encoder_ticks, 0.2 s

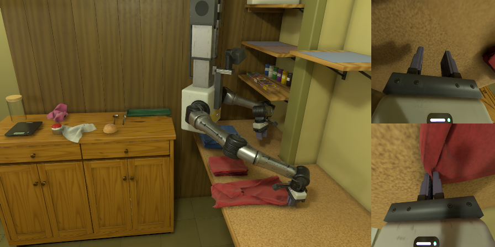R joints 84 40 -102 46 107 -80 -28, 646 -425 22, -9 14 -99, -52 84 17, 5. L joints 71 25 -73 126 68 -108 66, 404 53 124, 21 1 -98, -44 -89 -10, 40. Torso joints 412. Base. Camera 605 -1630 891, -37 84 -39, 91 41 2
3006,2503,882,2576,3265,1141,1729,5,2860,2334,1213,3482,2825,820,2802,40,412,0,0,2048

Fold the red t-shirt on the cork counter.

3031,2522,876,2643,3238,1149,1781,0,2860,2334,1213,3482,2826,819,2802,40,412,0,0,2048
